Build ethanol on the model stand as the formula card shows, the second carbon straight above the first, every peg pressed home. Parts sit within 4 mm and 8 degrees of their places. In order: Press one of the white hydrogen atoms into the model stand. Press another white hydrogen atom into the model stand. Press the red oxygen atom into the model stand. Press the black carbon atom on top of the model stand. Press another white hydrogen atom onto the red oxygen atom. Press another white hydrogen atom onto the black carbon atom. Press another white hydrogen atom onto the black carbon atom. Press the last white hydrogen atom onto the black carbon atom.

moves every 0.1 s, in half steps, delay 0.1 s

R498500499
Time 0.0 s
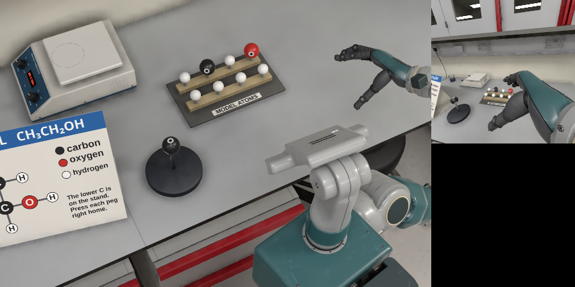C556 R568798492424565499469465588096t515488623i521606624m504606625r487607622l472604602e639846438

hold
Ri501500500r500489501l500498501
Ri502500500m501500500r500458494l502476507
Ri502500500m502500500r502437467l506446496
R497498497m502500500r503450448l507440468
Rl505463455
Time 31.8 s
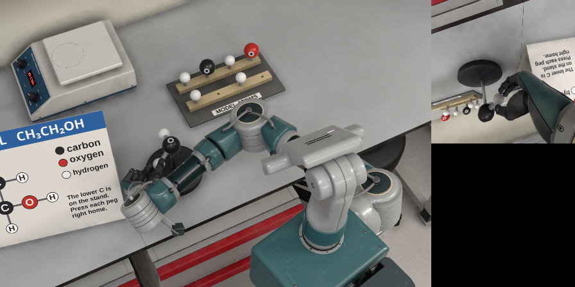C556 R454855470528510596445583508032t514521625i523570626m505568626r490542558l478541552e514817474

Rt501502500l500498505
R499500493t501498500i500504500m500505500r500501503l500500503
R495500482r500500502l500500502
R490502469499498502500t500497500r500500502
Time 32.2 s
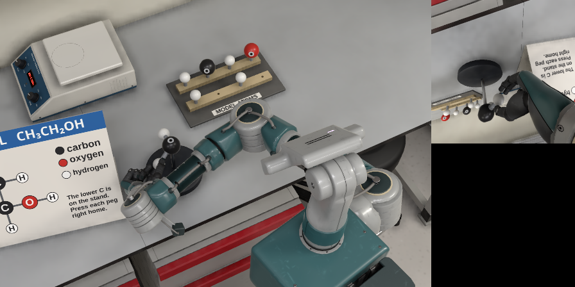C556 R454855470528510595445583508038t515520625i523573626m506573626r490541563l478540558e514817473

R487502461500494504500r500499502
R489502460499486513500l500500501
R492500464496474523500e517516512
R496500470495464531500t500498500i500502500m501502500e539524531
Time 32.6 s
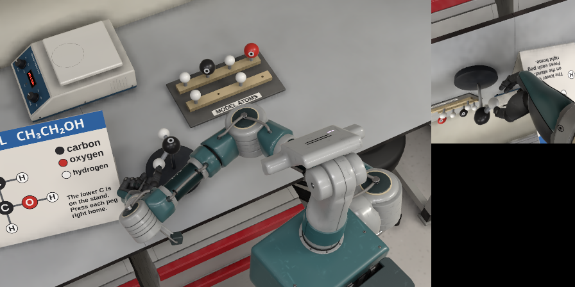C556 R451856463521512597440580503042t515518625i523575626m506576626r490540566l478539559e513819472

R498498475495458535500
R496494479493456536500t500496500i500504500m500503500
R495490482490456537500i500503499
R496482489488456536500t500496500i500504499m500503499
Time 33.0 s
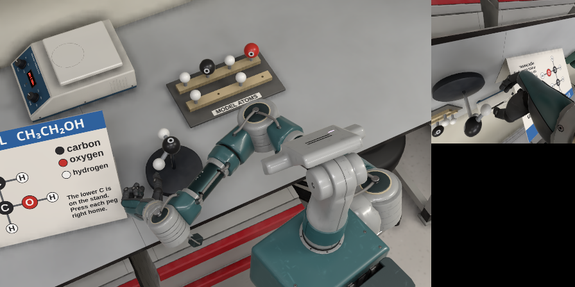C556 R449856458489518598425563480048t515515625i523578626m506578626r490540566l478539559e523821480

R495474498484454536500m500503500
R492460503477466527500t500496500i500504500m500504500
R487448505466486513500m500503500
R479450493464510497500t500496500i500504501m500504500e490472502
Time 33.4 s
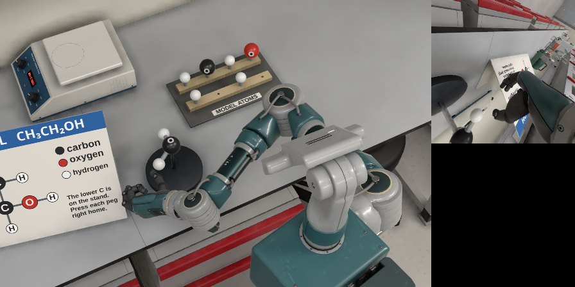C556 R447850458460525588423542453056t515511625i523582625m506582626r490540566l478539559e537819489

R477470472469530482500i500503500
R478492455477540474500t500496500i500504500m500504500
R484504449482544472500i500502500
R489510451487540476500t500496500i500503500m500504500e419496437
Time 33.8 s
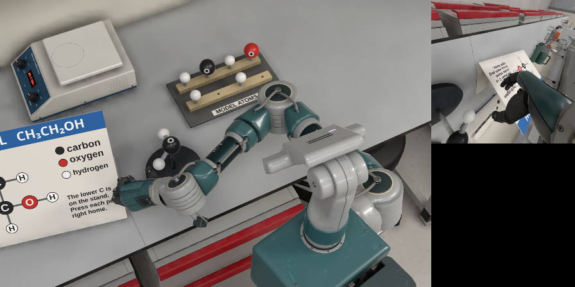C556 R443846452482547586418542460064t515507625i523587625m506586626r490540566l478539559e522816481

R492512455490536478500e430484442
R492512459492530483500t500496500i500504500m500504500e444472453
R494510464495524487500e455468460
R496508474498518490500e467472470
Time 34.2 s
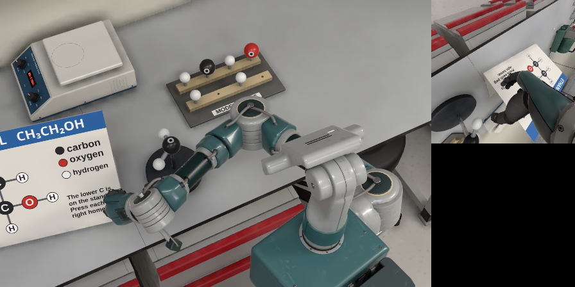C556 R443849444509553584417551477072t515503625i524590626m506591626r490540566l478539559e510812470

R499502487
hold
R503498499
hold
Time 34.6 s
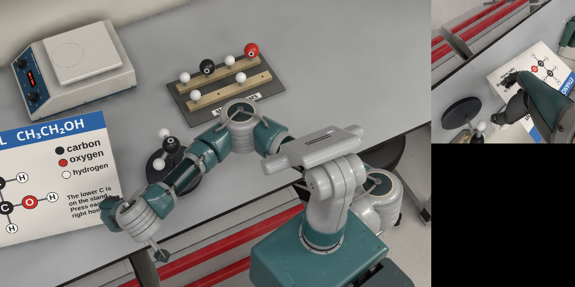C556 R442850442516553583418554482074t515502625i524591626m506592626r490540566l478539559e508810468

R502498501497500501500t500502500i500498500m500497500
R508492512492502499500t500504500i500496500m500495500e515488520
R516482529484502497500i500496500e527468536
R525474546477504498500t500504500i500496500m500495500e547452556
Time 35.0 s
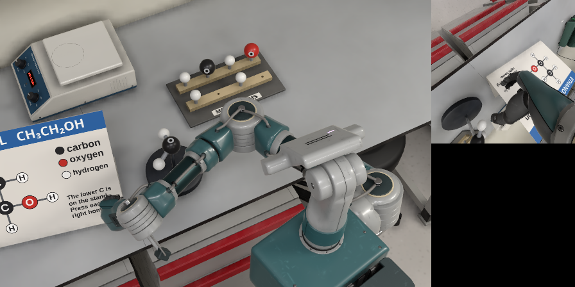C556 R443849443517556581418553480069t515505625i524589626m506588626r490540566l478539559e510807472

R533468559470506499500t500504500i500496500m500496500e564462566
R541462575461508498500i500496500e582482572
R547458589456510500500t500500499i500500499
R555456602452512505500t500508500i500496500m500495499r500500499l501500499
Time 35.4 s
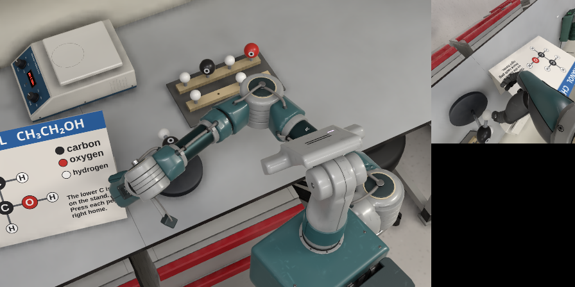C556 R450843456521573565417549472060t515509625i524584626m506584626r490540566l478539559e525802485

R561458609450514508500t500501500i500499500m500499500r500500501l501500500
R563462614450516513500t500501500r500500501
R565466615453516516500m500502500e623540538
R565472613458518521500e617536527
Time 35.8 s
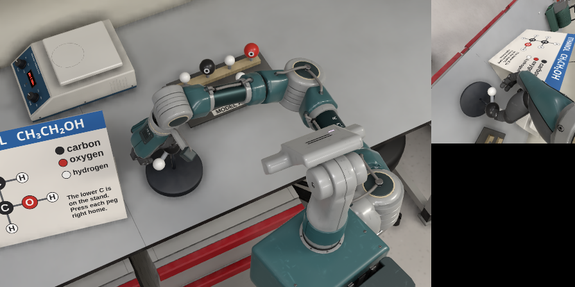C556 R462836477520592535411532466056t515511624i524583625m506582626r490540566l479539559e550808496

R566478611462520522500
R567484614467524525500
R570488613472526527500
R571496611479528528500
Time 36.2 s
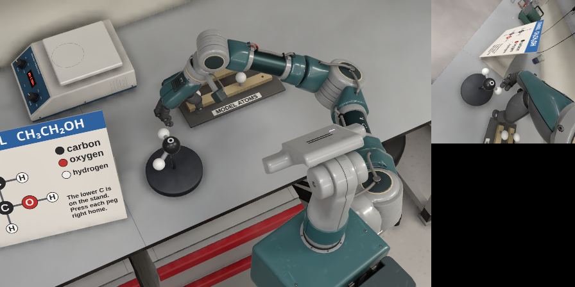C556 R475832499506600507404508474057t515511624i524583625m506583625r490540566l479539559e573814498

R570500608485528528500
R570508608491530529500
R571514606498532530500
R570520604503534528500e585512477
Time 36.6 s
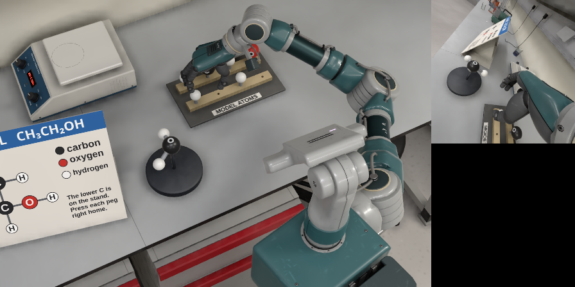C556 R488833521486599498401486494057t515511624i524583625m506583625r490540566l479539559e591819495

R569524601508534526500
R568530598516534523500
R564538597521534521500
R561542593527532519500
